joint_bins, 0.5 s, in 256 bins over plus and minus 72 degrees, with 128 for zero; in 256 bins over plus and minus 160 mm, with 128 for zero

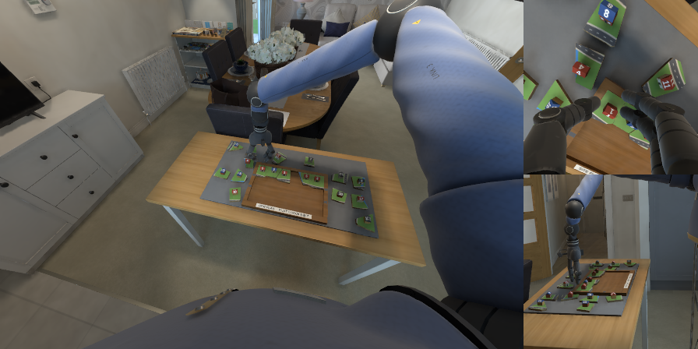R joints 104 13 -127 91 -56 14 -118, 804 -10 88, -1 0 -100, 26 -96 0, 33, tips 0 -29 176, 15 27 178, -15 27 178. Torso joints 770. Base. Camera 136 -6 760, 63 -1 -77, -2 -100 0

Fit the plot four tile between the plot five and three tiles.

128 117 125 117 132 135 69 56 128 128 128 128 128 128 128 128 128 128 128 128 128
